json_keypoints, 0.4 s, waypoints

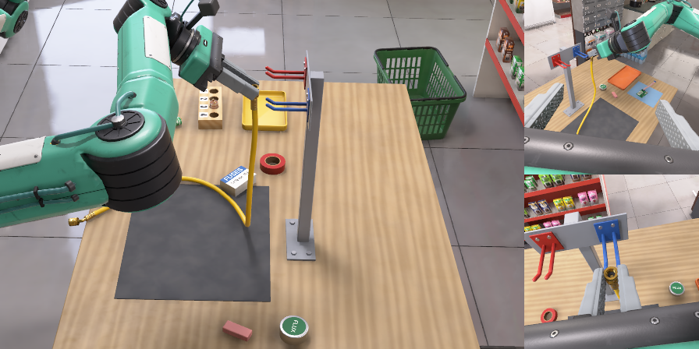R 642 92 392, 81 -9 -58, -11 -99 0, 15. L 383 407 558, 46 -83 -31, -88 -46 -9, 110. Camera 522 -980 1062, 11 78 -62, 99 -11 3
{"right": {"points": [544.0, 102.5, 461.5, 643.5, 109.1, 392.5, 639.5, 74.1, 392.4]}, "left": {"points": [327.9, 506.1, 595.4, 325.9, 376.7, 552.0, 440.8, 436.4, 563.6]}}

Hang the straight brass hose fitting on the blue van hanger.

{"right": {"points": [568.3, 98.8, 458.6, 667.1, 98.3, 389.7, 664.9, 78.1, 389.7]}, "left": {"points": [327.4, 506.2, 595.6, 325.5, 376.8, 552.0, 440.4, 436.4, 563.8]}}
